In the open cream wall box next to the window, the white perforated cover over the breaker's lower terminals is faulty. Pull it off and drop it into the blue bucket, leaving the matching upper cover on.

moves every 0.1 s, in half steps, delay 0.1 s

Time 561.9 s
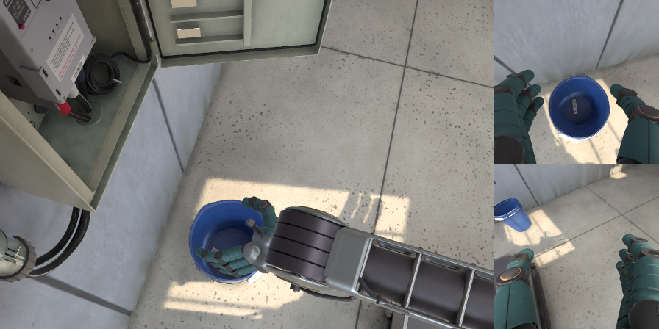C568 R736832367434558548566513574202t500381732i537616735m500616735r463616735e833701257 L493841336435564541554500584167t500596732i537392735m500401734r463402735e525676286

Li500504500m500504500r500504500
Li500504500m500505500
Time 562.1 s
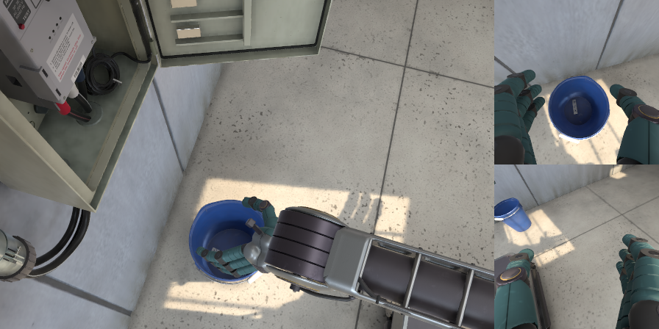C568 R736832367434558548566513574202t500381732i537616735m500616735r463616735e833701257 L493841336435564542554500584163t500595732i537396735m500404734r463406735e525676286

Li500504500
Li500504500
Li500504500
Li500504500
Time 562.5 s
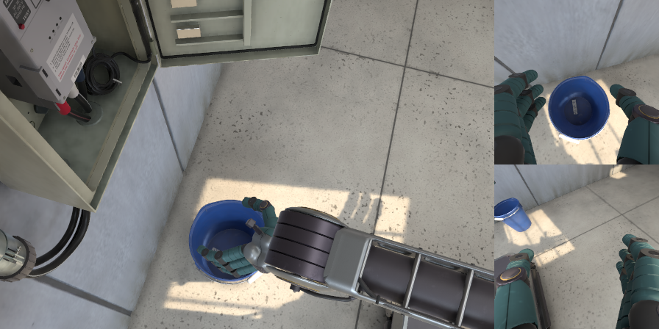C568 R736832367434558548566513574202t500381732i537616735m500616735r463616735e833701257 L493841336435564542554500584160t500595732i537402735m500407734r463407735e525677286

Li500504500
Li500504500
Li500504500
hold
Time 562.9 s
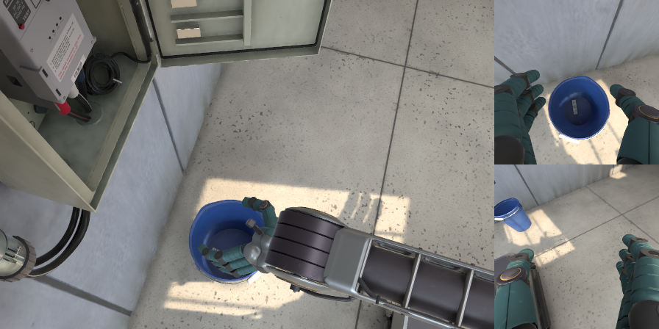C568 R736832367434558548566513574202t500381732i537616735m500616735r463616735e833701257 L493841336435564542554500584160t500595732i537406735m500407734r463407735e525677286

hold
hold
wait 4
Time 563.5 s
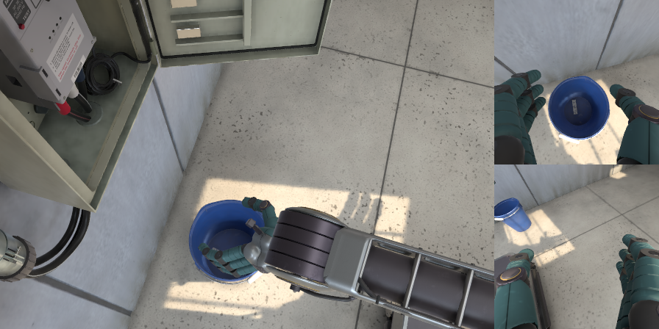C568 R736832367434558548566513574202t500381732i537616735m500616735r463616735e833701257 L493841336435564542554500584160t500595732i537407735m500407734r463407735e525677286

hold
hold
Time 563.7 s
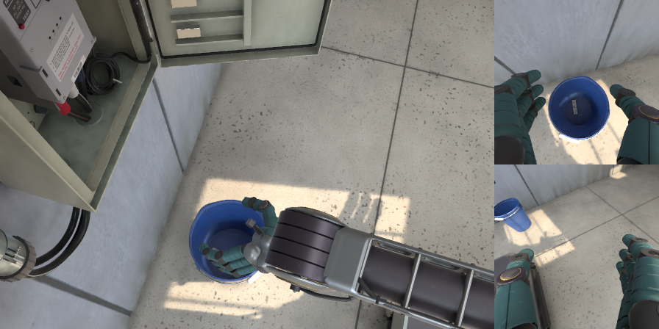C568 R736832367434558548566513574202t500381732i537616735m500616735r463616735e833701257 L493841336435564542554500584160t500595732i537407735m500407734r463407735e525677286

done
